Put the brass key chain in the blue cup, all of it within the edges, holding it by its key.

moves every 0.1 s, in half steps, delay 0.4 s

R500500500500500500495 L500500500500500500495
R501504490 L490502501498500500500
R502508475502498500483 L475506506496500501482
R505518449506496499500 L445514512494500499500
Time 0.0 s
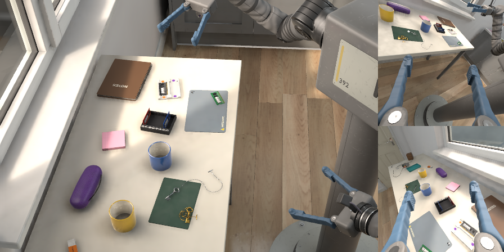C545 R480754604443531424420502561124e580789657 L565772459442535573567469568124e670796426

R509526420508492497484 L417522516490502497472
R511534397512490496500 L394528520486502498500
R514538385512488496485 L380532523484502498486e390490494
R515542381512488498500 L374536526482500499500e385490503
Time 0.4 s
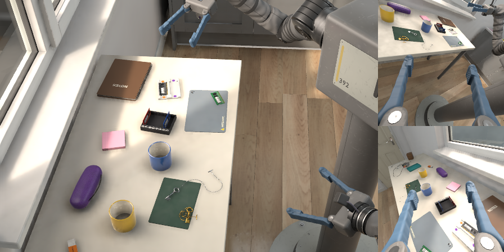C545 R480755602443531424420501560107e580789657 L562772459442536573567470568111e668796426

R513544379512490496485 L373538527482500499485e384488509
R513546379512490496500 L372540525482500499500e387482512
R513546379514488496486 L372540525482500499485e389478516
R515548381514488496500 L374542524480500499500e392476522
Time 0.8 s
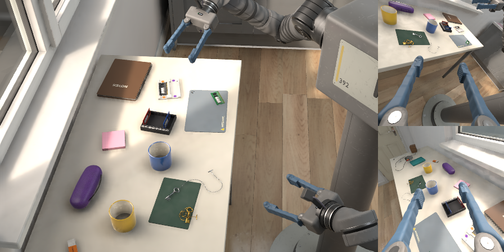C545 R482761585448537423417499555079e578789656 L544777462444543571568474569079e654794424

R515550381514488496485 L374544526480498499478
R513552381512488498500e421488483 L374546526480498499500
R513554381512488498486 L374550526482498499500
R511556383512488496500 L376552526482500499500
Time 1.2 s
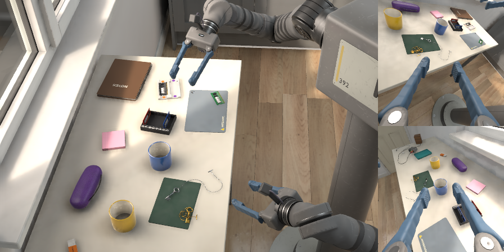C545 R484768564454544423413497550052e570788656 L522784467445550567568480570051e634791425

R511556383512490496486 L378554526482500499500
R512558385512490496500 L380558525482500499500
R512562385514488496500e409504432 L380562525480500499500
R510564387514488496500 L386564525482500499500
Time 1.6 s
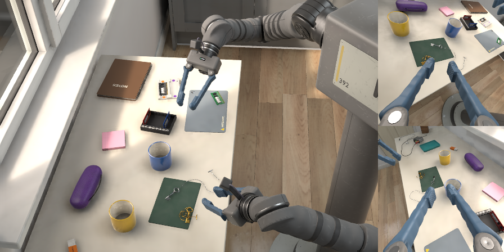C545 R487777543460550423410495543025e557786654 L501792471447558561568487572030e615786430

R510566387514488496500 L392566524482498499500
R510568389512488496500 L410560521484498498500
R510572391512488496500 L432550518486498500500
R509576396512488496500 L457532510
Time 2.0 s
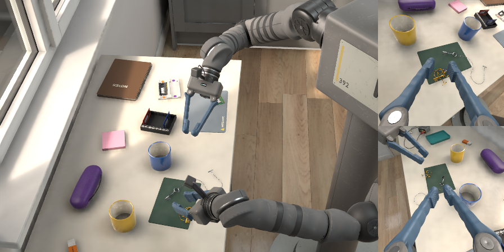C545 R489788524466557425407494537012e540784646 L480802475448565556569494572030e598779439

R508576402512490498500
R506568418510490499500 L492506499498498500500
R505554439508494499500
R502534461506496499500
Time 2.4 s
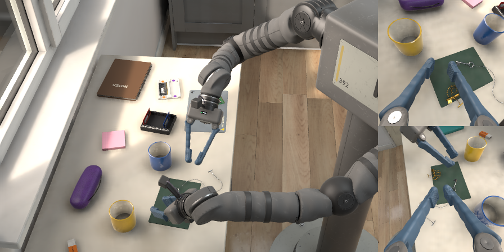C545 R491799505473563427405494530012e530789629 L466811479450570550570499572030e583769452

hold
hold
hold
R500502498 L500502500
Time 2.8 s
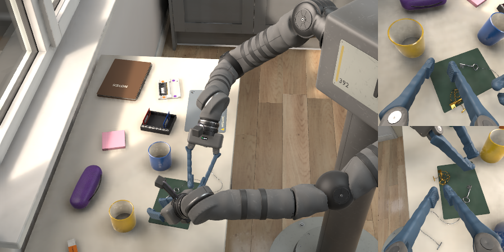C545 R492810491477567430403493525012e526794615 L464813479449571549569500572030e580767455

R497502490 L495512505
R493502481 L489522510
R490502471 L490528512
R489504463 L493528507
R488508459 L497524505
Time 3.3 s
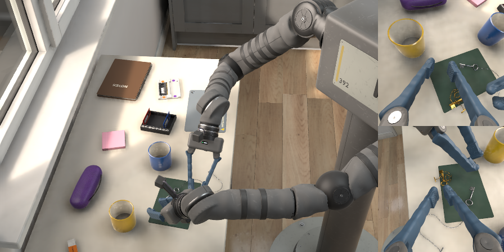C545 R492811490477568430403493524012e526795612 L464813479449571549569500572030e580767455

R488512459e500512456 L498520500
R489518465 L498516500
R492522471 L500516500
R493524481 L500518500
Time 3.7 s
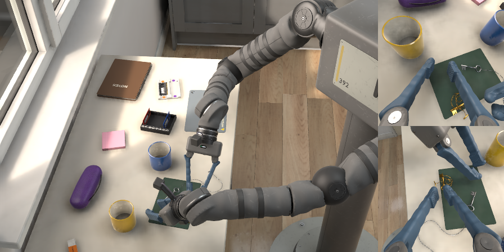C545 R491812485477568430403493524012e524796606 L462817480449571549569500572030e578766458

R497520490
R498516498
R498512500
R498510500
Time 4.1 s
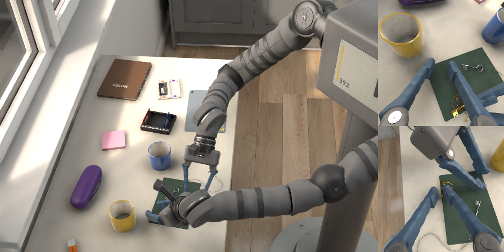C545 R489815479477568430403493524012e525798600 L462818480449570549569500572030e578765459

R498510500
R494508501
R490506501
R484506504
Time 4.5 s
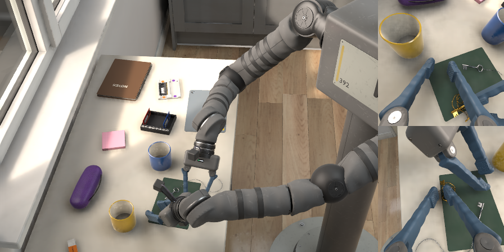C545 R489818478477568430403493524012e526798600 L462818480449570549569500572030e578765459

R480506505
R479506505
R479506505500500500490
R480508505
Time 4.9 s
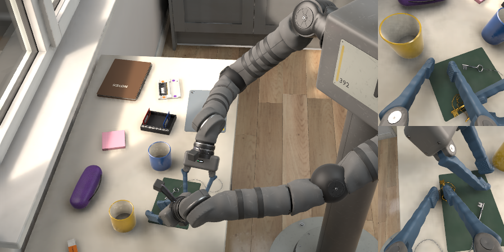C545 R489818478477568430403493524011e526798600 L462818480449570549569500572030e578765459

hold
hold
hold
hold
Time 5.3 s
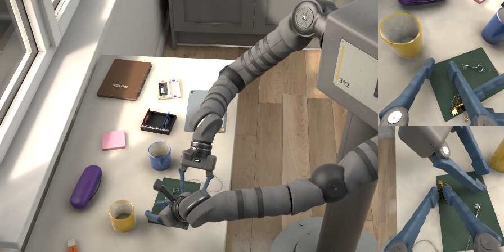C545 R486818479477567430403493524011e525798601 L462818480449570549569500572030e578765459

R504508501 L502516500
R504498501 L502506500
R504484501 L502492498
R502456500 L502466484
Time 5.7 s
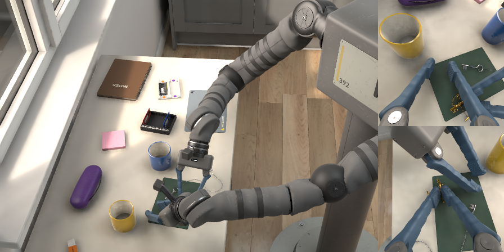C545 R484818479477567430403492524002e525798601 L462818480449570549569500572030e578765459

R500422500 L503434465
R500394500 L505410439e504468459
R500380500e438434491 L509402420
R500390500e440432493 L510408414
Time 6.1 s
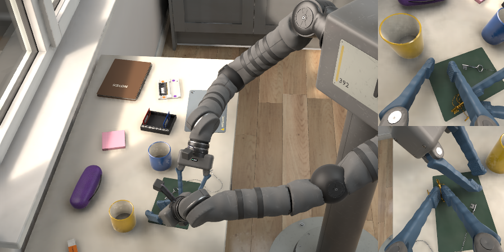C545 R485817479477568430403493524002e524797601 L462818480449571549569500572030e578765458

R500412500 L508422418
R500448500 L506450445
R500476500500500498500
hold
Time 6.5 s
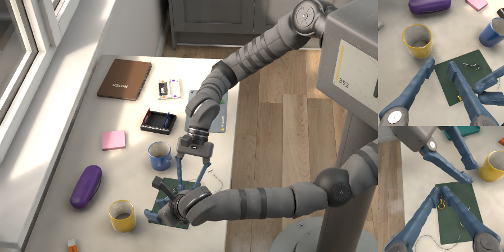C545 R485802479477568430403493524000e518791599 L463805472449571549569500572030e579761452

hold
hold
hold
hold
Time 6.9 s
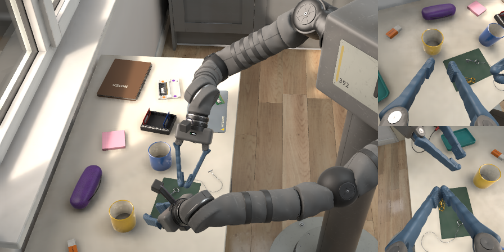C545 R485790479477568430403493524000e512783599 L464795461449571549569500572030e579754447

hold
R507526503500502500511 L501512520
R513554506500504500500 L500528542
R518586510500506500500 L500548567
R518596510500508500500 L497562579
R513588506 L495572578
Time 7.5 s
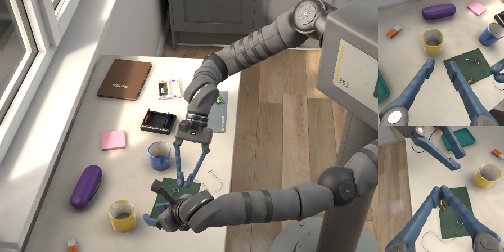C545 R485790479478568430403493524000e512783599 L464795461449571549569500572030e579754447

R507566505 L492574570
R502538502500502500500 L491566548
L490552530
L494530513
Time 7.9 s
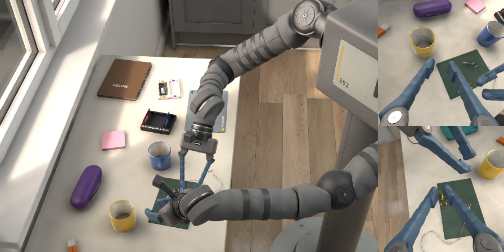C545 R487804481475568431404493528011e517789602 L464803472449571549569500572030e580760450

hold
hold
R500500500
hold
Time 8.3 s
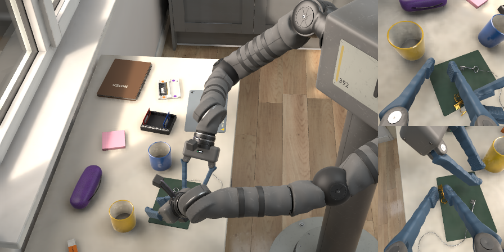C545 R488810481474568431405493529011e521793603 L462814480449571549569500572030e579765457

R500504500 L500502500
R504518499 L500512500
R506534499 L500520500
R506538499 L500524500
R504532499 L500520500
R502520500 L500518500
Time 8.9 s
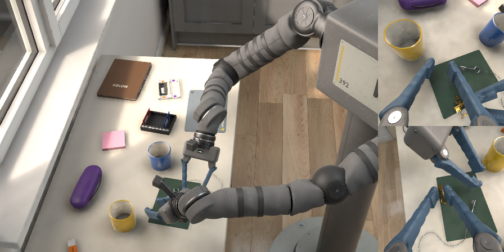C545 R488811481474568431405493529011e521793603 L462815480449571549569500572030e578765458

R502514500 L500516500
R498510500
R498508500 L500516500
R492506501
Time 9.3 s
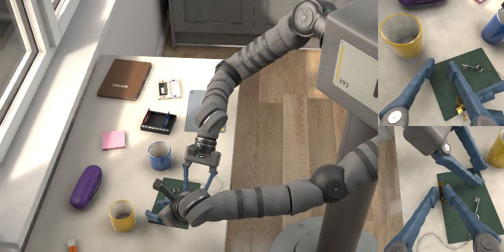C545 R489816481474568431405493529011e523795604 L462818480449571549569500572030e578765459

R488506504
R482506505
R481506507 L500516500
R477506507
